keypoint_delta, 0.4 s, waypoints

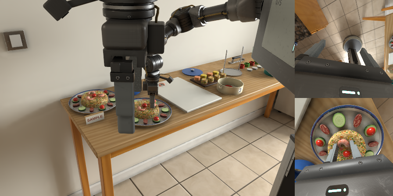R 27 549 993, 1 100 0, 4 0 -100, 37. L -22 163 301, 0 100 0, 5 0 100, 110. Camera 604, 0 46 89, 100 -1 0

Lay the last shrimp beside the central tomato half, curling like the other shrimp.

R500501500499499514500499484 L500500500
